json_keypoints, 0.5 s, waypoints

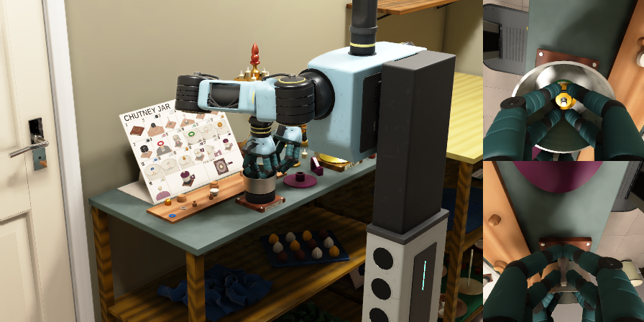R 385 -84 85, 0 44 -90, -100 1 0, 0, tips 18 -7 130, 19 6 130, -19 10 131, -19 -10 131. L 382 1 78, 1 0 -100, 98 19 1, 5, tips 19 11 131, 19 -10 131, -19 -10 131, -19 10 131. Base. Camera -919 1446 887, 64 -67 -36, -73 -69 -1
{"right": {"points": [384.2, -136.4, 192.9, 394.6, -83.7, 85.2, 374.6, -83.5, 85.2], "thumb": [18.2, -7.0, 130.2], "index": [18.6, 6.0, 130.4], "middle": [-18.6, 10.2, 130.9], "ring": [-18.6, -10.3, 130.8]}, "left": {"points": [381.2, 0.6, 198.2, 394.0, 3.3, 78.3, 369.7, -1.3, 78.1], "thumb": [18.7, 10.8, 130.8], "index": [18.6, -10.2, 131.2], "middle": [-18.6, -10.3, 131.0], "ring": [-18.6, 9.8, 130.8]}, "base": [0.0, 0.0, 0.000]}

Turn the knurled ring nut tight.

{"right": {"points": [379.8, -139.3, 187.5, 390.4, -86.5, 79.7, 369.9, -86.4, 79.7], "thumb": [18.2, -4.1, 128.8], "index": [18.6, 2.7, 128.8], "middle": [-18.6, 5.6, 128.8], "ring": [-18.6, -6.3, 128.7]}, "left": {"points": [381.0, 0.6, 197.7, 394.3, 3.4, 77.8, 369.3, -1.3, 77.6], "thumb": [18.7, 10.9, 130.8], "index": [18.6, -10.8, 131.0], "middle": [-18.6, -10.7, 131.3], "ring": [-18.6, 10.0, 131.0]}}
